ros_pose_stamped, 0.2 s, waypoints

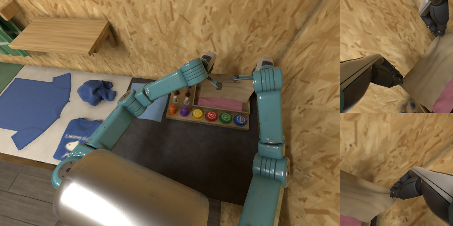R 731 -141 272, 34 -2 -94, 94 -3 34, 0, tips 14 41 125, 21 50 126, 2 47 126. L 677 44 272, 34 1 -94, -94 -4 -34, 0, tips 14 -40 125, 22 -50 125, 4 -49 125. Base. Camera 188 -53 781, 40 26 -88, 46 -89 -6
right_pose: {position: {x: 0.7313, y: -0.1414, z: 0.2725}, orientation: {x: 0.709, y: 0.683, z: 0.119, w: 0.125}}
right_gripper: {position: 0.0000}
right_thumb: {thumb_x: 0.0140, thumb_y: 0.0409, thumb_z: 0.1254}
right_index: {index_x: 0.0209, index_y: 0.0504, index_z: 0.1257}
right_middle: {middle_x: 0.0021, middle_y: 0.0472, middle_z: 0.1258}
left_pose: {position: {x: 0.6768, y: 0.0442, z: 0.2723}, orientation: {x: -0.710, y: 0.683, z: -0.120, w: 0.123}}
left_gripper: {position: 0.0000}
left_thumb: {thumb_x: 0.0144, thumb_y: -0.0402, thumb_z: 0.1251}
left_index: {index_x: 0.0218, index_y: -0.0497, index_z: 0.1255}
left_middle: {middle_x: 0.0043, middle_y: -0.0488, middle_z: 0.1247}
base: {forward: 0.0000, left: 0.0000, turn_left: 0.000}

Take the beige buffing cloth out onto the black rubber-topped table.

right_pose: {position: {x: 0.7310, y: -0.1414, z: 0.2727}, orientation: {x: 0.709, y: 0.683, z: 0.119, w: 0.125}}
right_thumb: {thumb_x: 0.0190, thumb_y: 0.0713, thumb_z: 0.1108}
right_index: {index_x: 0.0191, index_y: 0.0312, index_z: 0.1167}
right_middle: {middle_x: 0.0054, middle_y: 0.0371, middle_z: 0.1195}
left_pose: {position: {x: 0.6765, y: 0.0442, z: 0.2725}, orientation: {x: -0.710, y: 0.683, z: -0.121, w: 0.123}}
left_thumb: {thumb_x: 0.0185, thumb_y: -0.0707, thumb_z: 0.1107}
left_index: {index_x: 0.0185, index_y: -0.0297, index_z: 0.1157}
left_middle: {middle_x: 0.0049, middle_y: -0.0404, middle_z: 0.1198}
base: {forward: -0.0132, left: -0.0011, turn_left: 0.000}
